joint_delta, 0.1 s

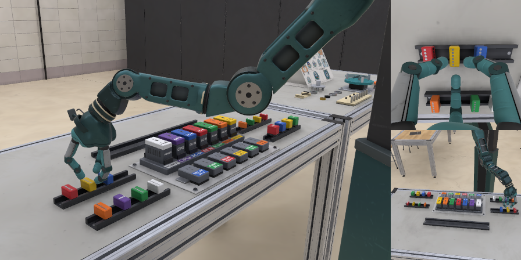R joints -64 33 64 17 -54 141, 326 527 862, 17 11 -98, 7 -99 -9, 32, tips 0 -24 153, 21 12 152, -21 12 152. Torso joints 716. Base. Camera -532 512 1245, 91 -26 -31, -27 -96 2

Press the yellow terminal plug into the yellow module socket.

R498505485503514497501t500500500i501500500m500500500 B500500500
